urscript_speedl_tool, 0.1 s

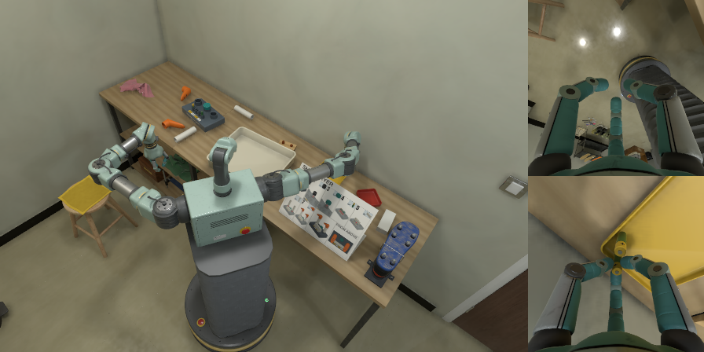R 538 1381 1308, 9 99 11, -92 4 39, 11, tips 0 -12 146, 14 8 146, -10 6 146. L -486 1292 1178, 7 100 0, 84 -6 53, 26, tips 0 21 146, 18 -10 147, -18 -10 147. Base. Camera 1429, 4 75 66, 100 -5 0

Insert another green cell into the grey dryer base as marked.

speedl(in_tool([0.000, 0.000, 0.000, 0.00, 0.00, 0.00]), a=5) # right
rq_move(247) # right
set_thumb([0.000, 0.053, -0.037]) # right
set_index([-0.064, -0.032, -0.065]) # right
set_middle([0.057, -0.044, -0.059]) # right
speedl(in_tool([0.000, 0.000, 0.000, 0.00, 0.00, 0.00]), a=5) # left
rq_move(208) # left
set_thumb([0.000, 0.000, 0.000]) # left
set_index([0.000, 0.000, 0.000]) # left
set_middle([0.000, 0.000, 0.000]) # left
set_base([0.000, 0.000, 0.00])
